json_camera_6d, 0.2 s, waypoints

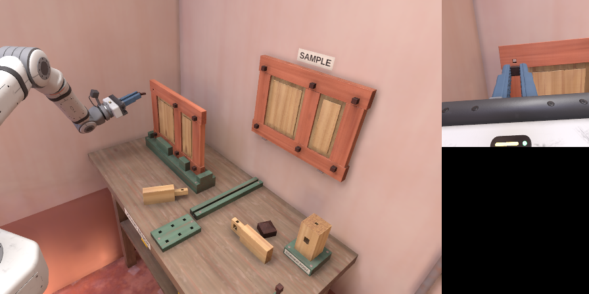R -342 -210 1151, 77 -52 38, 62 44 -65, 13. Base. Camera 1503, 5 -85 -52
{"arm": {"position": [-0.342, -0.210, 1.151], "rotation": [-0.167, -0.732, -0.660, 0.620, 0.443, -0.648], "gripper": 0.013}, "base": [0.000, 0.000, 0.000]}

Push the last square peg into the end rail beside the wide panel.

{"arm": {"position": [-0.328, -0.222, 1.164], "rotation": [-0.192, -0.718, -0.669, 0.622, 0.438, -0.649], "gripper": 0.000}, "base": [0.000, 0.000, 0.000]}
